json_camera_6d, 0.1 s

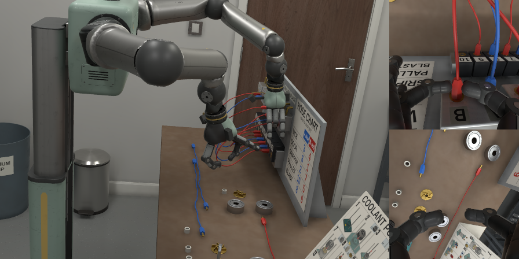R 88 98 1446, 18 86 48, 82 -40 40, 26, tips 0 -23 129, 23 101 131, 0 21 130, -23 103 129. L 292 -14 1870, 2 90 44, 0 -44 90, 11, tips 0 18 128, 23 -78 145, 0 -10 129, -23 -77 145. Base. Camera 818, 9 -94 -34
{"right": {"position": [0.088, 0.098, 1.446], "rotation": [-0.537, -0.321, 0.780, 0.824, -0.400, 0.403], "gripper": 0.026, "thumb": [0.000, -0.023, 0.129], "index": [0.023, 0.101, 0.131], "middle": [0.000, 0.021, 0.130], "ring": [-0.023, 0.103, 0.129]}, "left": {"position": [0.292, -0.014, 1.870], "rotation": [-1.000, 0.020, 0.010, 0.001, -0.445, 0.896], "gripper": 0.011, "thumb": [0.000, 0.018, 0.128], "index": [0.023, -0.078, 0.145], "middle": [0.000, -0.010, 0.129], "ring": [-0.023, -0.077, 0.145]}, "base": [0.000, 0.000, 0.000]}

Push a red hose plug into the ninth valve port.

{"right": {"position": [0.088, 0.098, 1.446], "rotation": [-0.537, -0.321, 0.780, 0.824, -0.399, 0.403], "gripper": 0.026, "thumb": [0.000, -0.023, 0.129], "index": [0.023, 0.103, 0.129], "middle": [0.000, 0.020, 0.130], "ring": [-0.023, 0.103, 0.129]}, "left": {"position": [0.292, -0.012, 1.870], "rotation": [-1.000, 0.018, 0.012, 0.002, -0.444, 0.896], "gripper": 0.024, "thumb": [0.000, 0.024, 0.128], "index": [0.023, -0.089, 0.139], "middle": [0.000, -0.019, 0.130], "ring": [-0.023, -0.089, 0.139]}, "base": [0.000, 0.000, 0.000]}
